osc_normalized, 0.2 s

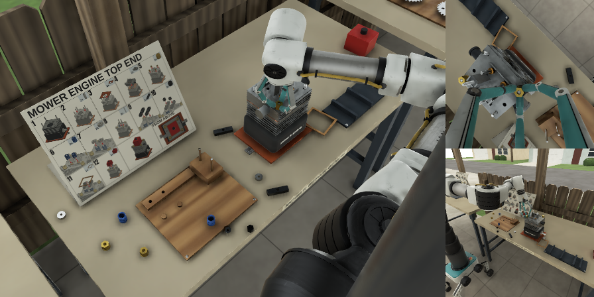R 403 -609 202, 9 -23 -97, -12 96 -24, 13, tips 0 -14 199, 12 5 199, -11 6 199. Base. Camera 8 103 1024, 40 -48 -79, -77 -64 0

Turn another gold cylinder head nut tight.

[0.002, -0.005, -0.001, 0.068, -0.161, -0.638, 1.00, 0.000, -0.020, 0.009, 0.030, 0.028, 0.020, -0.036, 0.009, 0.020, 0.000, 0.000, 0.000]
